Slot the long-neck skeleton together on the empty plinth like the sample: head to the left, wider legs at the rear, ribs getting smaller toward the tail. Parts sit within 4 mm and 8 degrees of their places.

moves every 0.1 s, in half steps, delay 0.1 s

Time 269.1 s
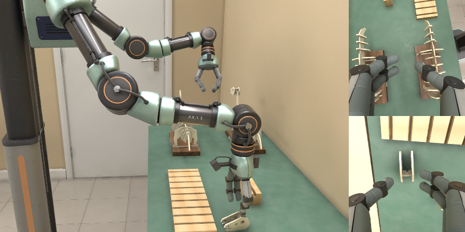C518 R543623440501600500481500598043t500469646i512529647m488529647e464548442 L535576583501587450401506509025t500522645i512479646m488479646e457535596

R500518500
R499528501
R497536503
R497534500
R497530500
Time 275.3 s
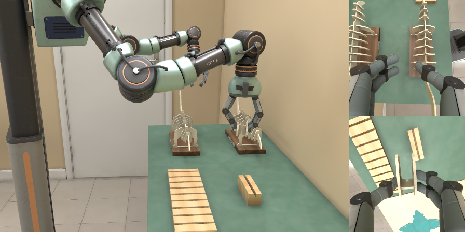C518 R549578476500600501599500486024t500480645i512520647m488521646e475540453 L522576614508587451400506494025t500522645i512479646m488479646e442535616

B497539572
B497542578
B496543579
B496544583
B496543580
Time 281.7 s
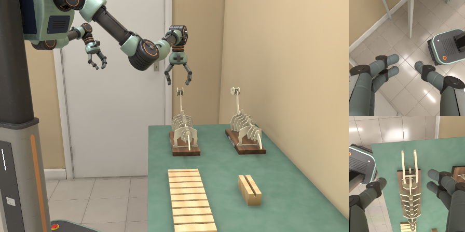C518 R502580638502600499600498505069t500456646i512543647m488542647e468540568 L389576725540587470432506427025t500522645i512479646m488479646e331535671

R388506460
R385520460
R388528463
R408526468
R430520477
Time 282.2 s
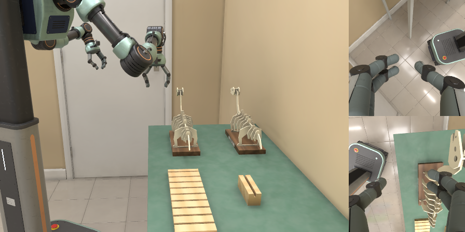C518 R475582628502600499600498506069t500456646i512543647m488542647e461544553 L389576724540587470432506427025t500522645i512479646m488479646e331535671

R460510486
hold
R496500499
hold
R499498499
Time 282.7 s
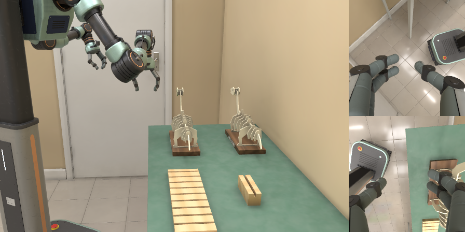C518 R465586625502600499600498505069t500456646i512543647m488542647e455548549 L389576725540587470432506427025t500522645i512479646m488479646e331535671

hold
hold
hold
hold
hold
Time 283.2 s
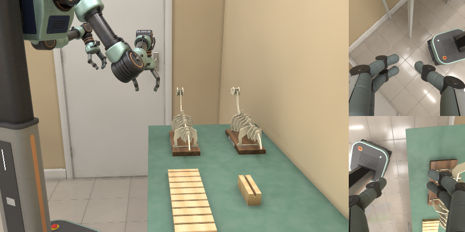C518 R465586625501600499600499505069t500456646i512543647m488542647e455548549 L389576725540587470432506427025t500522645i512479646m488479646e331535671

hold
hold
hold
hold
hold
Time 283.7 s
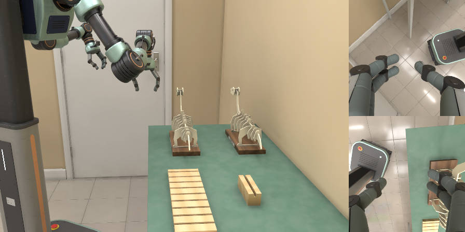C518 R466586625501600499600499505069t500456646i512543647m488542647e455548549 L389576725540587470432506427025t500522645i512479646m488479646e331535671

done
